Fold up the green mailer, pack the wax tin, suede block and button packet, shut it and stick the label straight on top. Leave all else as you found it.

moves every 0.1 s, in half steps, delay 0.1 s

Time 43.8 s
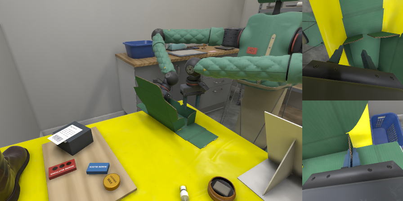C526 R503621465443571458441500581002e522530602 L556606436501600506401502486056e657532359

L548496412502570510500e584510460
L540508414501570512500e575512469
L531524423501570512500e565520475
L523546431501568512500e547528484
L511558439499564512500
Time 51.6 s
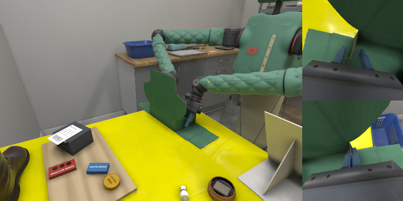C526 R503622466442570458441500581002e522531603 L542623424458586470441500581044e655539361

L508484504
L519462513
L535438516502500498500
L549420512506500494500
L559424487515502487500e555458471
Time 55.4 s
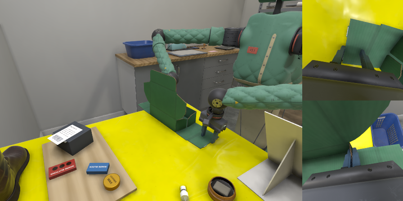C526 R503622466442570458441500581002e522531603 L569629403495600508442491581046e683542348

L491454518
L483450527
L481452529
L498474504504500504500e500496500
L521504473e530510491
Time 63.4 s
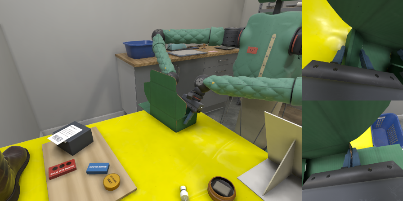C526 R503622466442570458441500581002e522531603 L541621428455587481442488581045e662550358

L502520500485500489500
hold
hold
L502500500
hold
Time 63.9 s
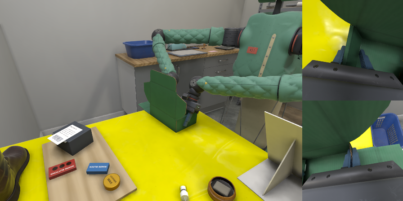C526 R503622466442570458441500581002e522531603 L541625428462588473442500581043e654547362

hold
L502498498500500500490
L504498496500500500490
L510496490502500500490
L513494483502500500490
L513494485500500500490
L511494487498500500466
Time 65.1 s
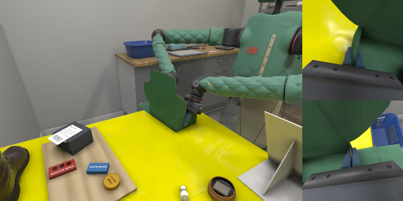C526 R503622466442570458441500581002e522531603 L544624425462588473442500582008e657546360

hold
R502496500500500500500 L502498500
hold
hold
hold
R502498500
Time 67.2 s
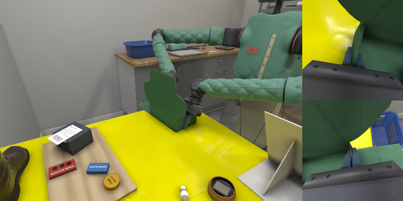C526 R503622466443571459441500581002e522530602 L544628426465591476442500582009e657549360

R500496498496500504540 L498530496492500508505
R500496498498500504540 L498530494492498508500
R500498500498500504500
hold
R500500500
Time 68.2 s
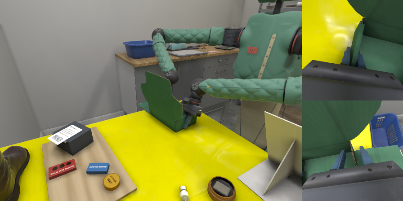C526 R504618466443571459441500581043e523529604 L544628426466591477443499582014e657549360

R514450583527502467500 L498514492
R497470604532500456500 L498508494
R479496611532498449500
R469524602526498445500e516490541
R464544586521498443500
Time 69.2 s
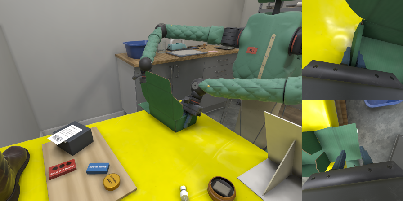C526 R498620504506599487442514581043e530521624 L544627426464590476443499582014e658548360

hold
hold
L500506496
L500496496
L500490496
L502488496
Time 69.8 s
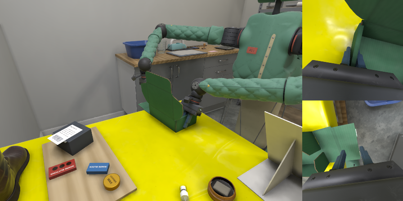C526 R497621504506599488443514581043e530522624 L544627426464590475443500582014e658548360

L504490498
L504492500498498502497
L502496500498500502509
hold
hold
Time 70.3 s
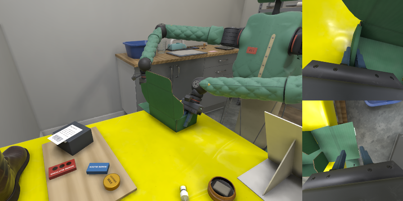C526 R497620504506599488443514581043e530521625 L544625425462589473442500581014e658547360

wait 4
L504498500
hold
L504496498
hold
hold
R502508502494500494500 L506506498500500500493
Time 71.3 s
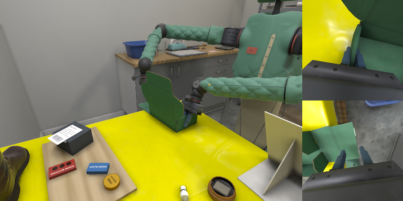C526 R497621504506599488443514581043e530521625 L544625425462589473442500582014e658547360

R502518504485500487500 L508514496500500500493
R500528506479498481500 L506516496500500500493
R500532506477498479500 L504520498498500502495
R502538500479500483500e498536498 L504522498498498500495
R506538492483500489500e496526490 L506522498498498500495
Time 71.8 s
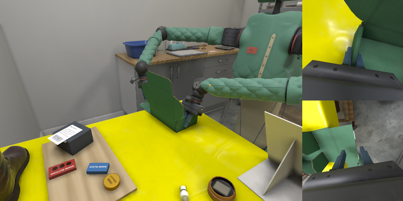C526 R497627505520594473445534577043e531529629 L544626425462589474442500582010e659548359

R511524483490500494500
R517504479
R515480481496504506500
R510468490493506512500
R506462496491508512500 L504520498
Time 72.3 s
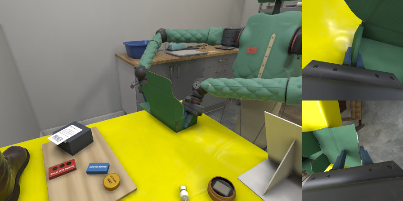C526 R500631501522591466447541574043e531531629 L545626424462589474442500582009e659548359

R508462494491508512500
R508466492493506514500
R507468488497506516500
R509468482495506516500e500486500
R513472477491508516500e500486500
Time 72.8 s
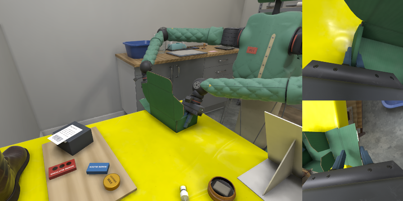C526 R500623500507591459446538575044e534528635 L545626424462589474442500582009e659548359

R517482475499506520500
R521492473509504522500 L504520498
R515496479511500514500
R508498492504500504500
hold
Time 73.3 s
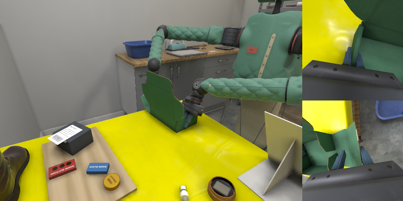C526 R503619494490591461444528578044e533524632 L545626424463589474442500582009e659548359

hold
hold
R504498500500500500460
R504498500500500500460
R504498500502500500460
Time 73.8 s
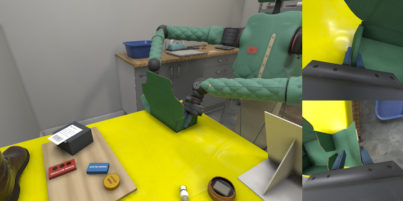C526 R503619494490591461444528578039e533524632 L545626424463589474442500582009e659548359

R504498498502500500472
hold
hold
R502494506504500504500
R508480502515500511500
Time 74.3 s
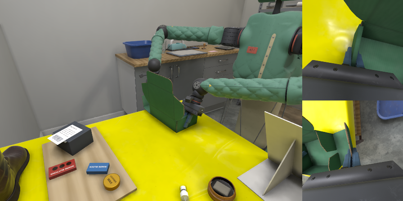C526 R504619493491591460445529578002e533525632 L545626425462589474442499582009e659548359

R516462493525500517500
R523446481531500523500
R529440469535500526500e470448407
R534442456537498528500e468436379
R540448448539498530500
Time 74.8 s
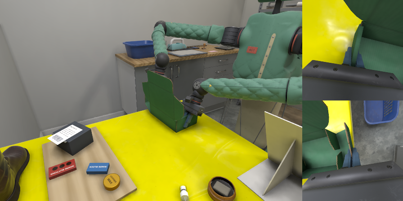C526 R509608488475595484443499582002e528516620 L544626425462589475443499582009e659548359

R542460446537498528500
R538470452529498523500
R523482475515498511500
hold
hold
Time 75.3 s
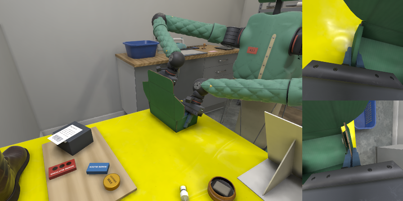C526 R516601478459591507446469578002e523503590 L545627425461589476443497582009e659549359

R504496502500498502500
hold
hold
hold
R497500516490500492540
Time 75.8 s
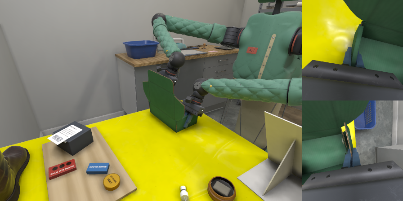C526 R516601478458590507446469578002e523503590 L545627425461589476443497582009e660549359

R488502535479500485540e508522578
R474498551467500479540e519522615
R464492554459500476521e528536641
R459492556453500474500e539554652
R455500560451500472500
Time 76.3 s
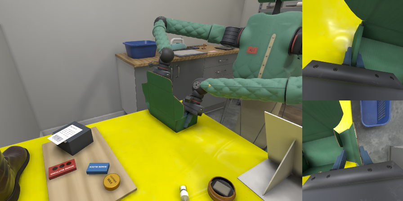C526 R510601489473595482444500583044e528509615 L545627425463589474442500582009e658548360

R447510566449500472500
R445520567447502472500
R453534556449502472500
R460546540455502474500
R471554519461502478500
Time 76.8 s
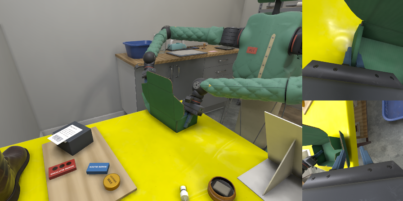C526 R497607505495579439451551571044e543526650 L545627425463589474442500581009e659548359

R488556499467504483500e496532496
R505548480476506491500
R518534461482506495500
R528514449486506497500
R533496442488506499500
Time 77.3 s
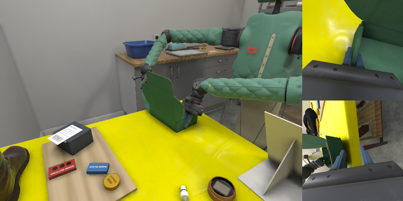C526 R496620500500561421462573556044e543535649 L545627425463589474442500581009e659548359

R532480445490504498500e483520471
R530476451494502496500e485520475
R532472451496500496500e483508473
R534472446496500498500e478498465
R536476444496500498500e474490455
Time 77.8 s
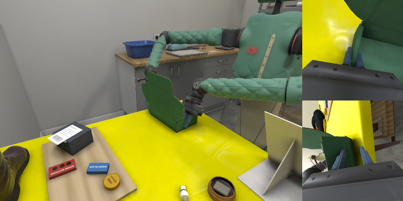C526 R503615487500556417464577553044e540537645 L545627425463589474442500581009e659548359

R539482444496500498500e472486449
R541484444
R536488450502500502500
R532490458508498504500e473466443
R527498471514498509500e478470447
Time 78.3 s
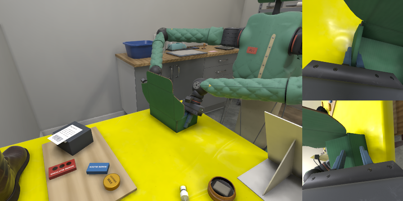C526 R512611473500555417465578552043e533530633 L545627425463589474442500581009e659548359

R519506481521500515500e482486457
R512512489525500519500e484496461
R508514494529500519500e484498461
R508522494539500524500e479490441
R508530492550500534500e472480413 Le492512506
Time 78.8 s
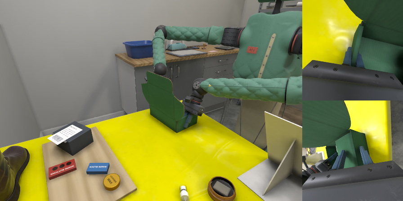C526 R515613469491571430455560566044e529525624 L545627425463589474442500581009e659548359

R506534492554500540500e469474391
R506538496554502538500
R504546498547502532500
R502540496537500526500
R504528500525500515500
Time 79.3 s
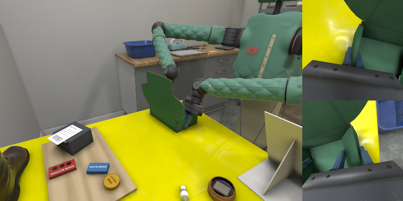C526 R515622468465588467444509582044e523518600 L545627425463589474442500581009e658548360

R504514502
hold
R502502502500500500500
hold
R502500500500500500490
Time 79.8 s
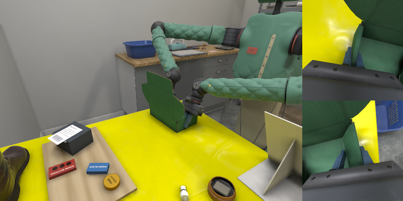C526 R516625468461588474444500583044e521517592 L545627425463589474442500581009e658548360

R500500498500498500490
R496498498502496500490e498516496
R496498500500498500490e498526504
R492496508500500500490e499526520
R491494514500500500490e501518520
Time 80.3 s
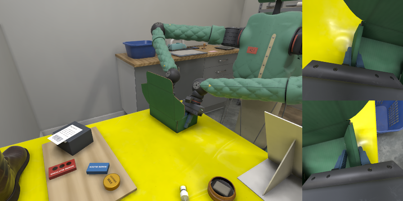C526 R514625468461588473443500582032e521519594 L545627424464589473441500581009e658548360

R493494512500500500490e501508512
R494494508500500500474e500504504
Re500502492
hold
hold
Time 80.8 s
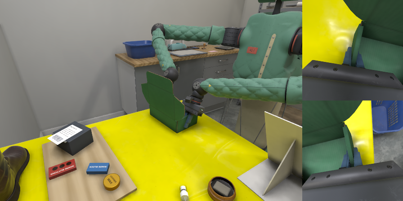C526 R513625470462588473442500582009e522521598 L545627424464589473441500581009e659548359

hold
R502506498500500500506
R502516498
R504526498
R504534500
R504538500
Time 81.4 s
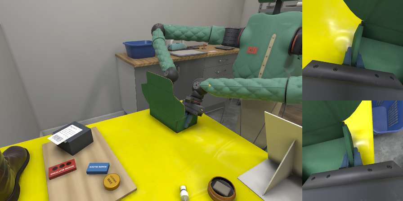C526 R513626470461588473442500581009e522521598 L545627424464589473441500581009e658548360

R502542498
R500538498
hold
R498534496
hold
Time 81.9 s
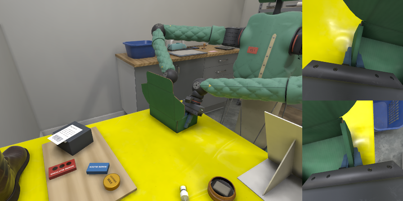C526 R513628471465590475442500582009e521522596 L545627424464589473442500581009e658548360

hold
hold
hold
R498532496494500508521 L502518500498502504521
hold
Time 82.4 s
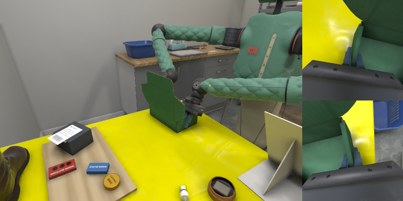C526 R513628471465591476442500582009e521522596 L545627424464589473442500581009e658548360

hold
R496528496493502512500
hold
hold
hold
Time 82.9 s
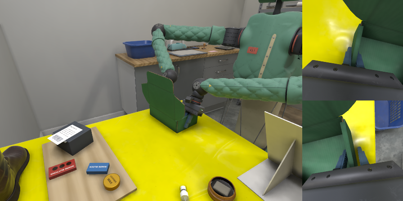C526 R514628471467591475441501581030e521522596 L545627424463589474442500581009e658548360

hold
hold
L500512498
hold
hold
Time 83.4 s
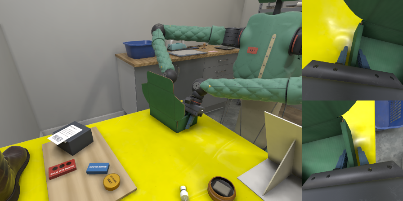C526 R514628471467591475441501581030e521522596 L545627424464590475442500581030e658548360

hold
L500518498
L500524498
L500530498
L500532496
L500532496
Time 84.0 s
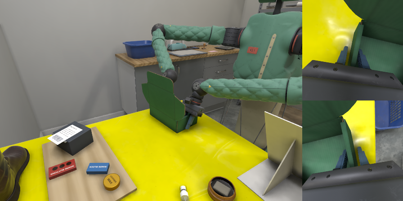C526 R514628471467591475441501581030e521522596 L545628425465590476442499582030e658549360

hold
hold
hold
R494516496
R494504496
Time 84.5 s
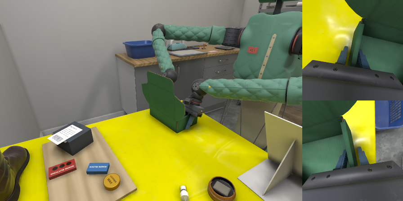C526 R514628471467591475441501581030e521522596 L545628425466591477442499582030e658549360

R494492496
R496484496
R498486498
R502490500
hold
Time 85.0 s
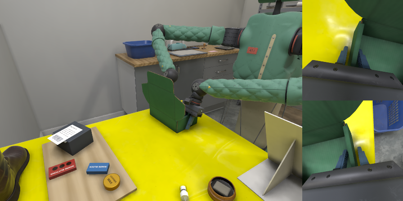C526 R513626470463589474442500582030e522522597 L545628425466591477443499582030e659549360

hold
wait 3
R500500500
hold
hold
hold
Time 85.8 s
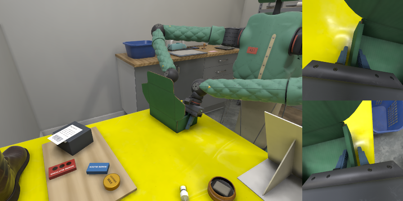C526 R513626470462588473442500582030e522522598 L545628425466591477443499582030e659549360

L498530494489498513500
L498532492487498515500
L498536494487498515500
L500540494487498515500
hold
hold
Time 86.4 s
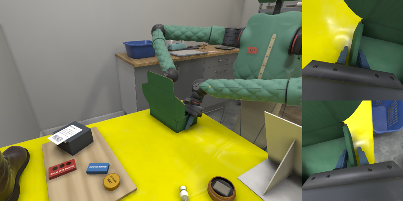C526 R513626470462588473442500582030e522522598 L545628425465590476443499582030e659549360

hold
R500510498500498500500 L500522494487498513526
R498520496500496500500 L500506494489496513500
R498524498 L500490496489496513500
R498528498 L504474498490498508500
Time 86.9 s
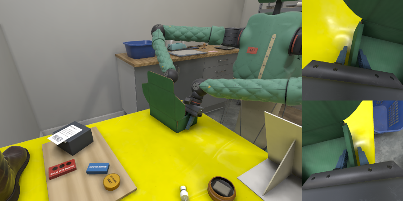C526 R513627470463589473441500581030e522522598 L545628425465591476442499582044e659549359

R496528498 L517448511
L529422523496496504500
L534418535504478502500e494470500
L530432541514458499500e477484513
L518456543520440497500
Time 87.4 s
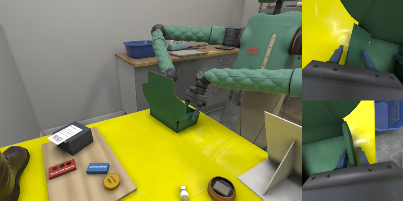C526 R513628470465590475441500581030e521522597 L550613429465589472436499577056e659542359

L508480542524430497500
L504494542526428497500
L502496540526426495500
L502496540526426495500e469542527
L500496540526428497500e475542525
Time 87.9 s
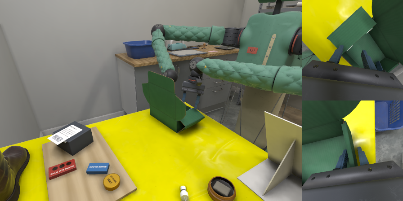C526 R513628470466591475441500581030e521522596 L553607440485596477403490523056e650548365

L498498542526426497500e479544523
L498504542526426497500
L496522538524430497500
L495546532520440497500
L495568518514462497500
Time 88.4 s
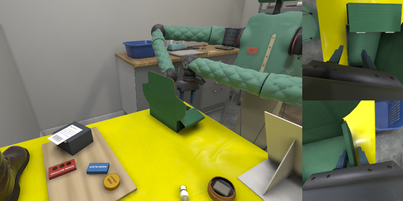C526 R513628470466591475441500581030e521522596 L552608451498600495410496456056e646560370

L494574502
L494566494504498498500
R492522498 L492546492504500496500
L492530492506502492500
L492518492508502490500
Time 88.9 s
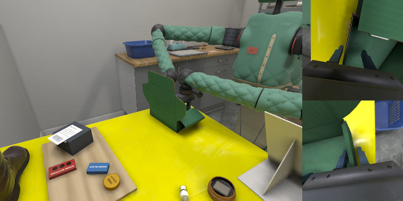C526 R513628470466591475441500581030e521522596 L550626453502600502420503441056e647573374

hold
hold
hold
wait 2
L500500496
hold
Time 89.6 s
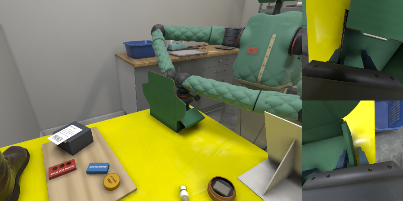C526 R513628470466591475441500581030e521522596 L548628452507600505419509442056e646574375

hold
hold
L508480504494500508500
L514456507491500514500e503474488
L512424505492500510500e497456486
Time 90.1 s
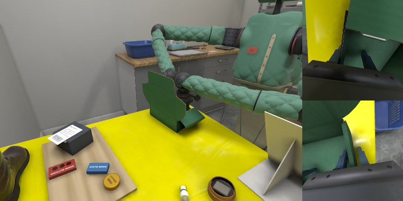C526 R513628470466591475441500581030e521522596 L549626452503600503419504441056e647571373

L506402500496502504500
L505394484496516508500
L510402463493532516500
L515438441489550527500
L517478429485562533500
